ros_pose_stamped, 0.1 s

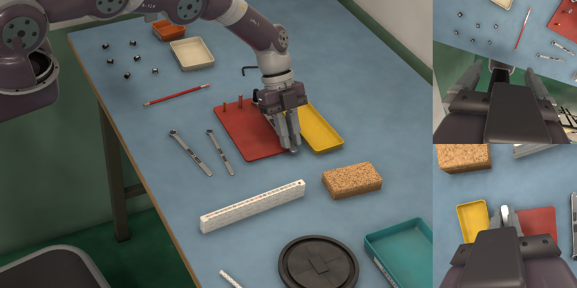R 572 -328 29, -6 -49 -87, -98 17 -4, 17. L 412 35 237, 0 0 -100, 0 -100 0, 94. Camera -221 -1220 1069, 42 62 -66, 83 -55 1
right_pose: {position: {x: 0.5724, y: -0.3281, z: 0.0291}, orientation: {x: 0.617, y: -0.744, z: 0.178, w: 0.185}}
right_gripper: {position: 0.0166}
left_pose: {position: {x: 0.4122, y: 0.0354, z: 0.2374}, orientation: {x: -1.000, y: 0.000, z: 0.001, w: 0.001}}
left_gripper: {position: 0.0940}

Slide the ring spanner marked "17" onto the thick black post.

right_pose: {position: {x: 0.5726, y: -0.3277, z: 0.0258}, orientation: {x: 0.617, y: -0.744, z: 0.178, w: 0.184}}
right_gripper: {position: 0.0000}
left_pose: {position: {x: 0.4122, y: 0.0355, z: 0.2374}, orientation: {x: -1.000, y: 0.000, z: 0.000, w: 0.001}}
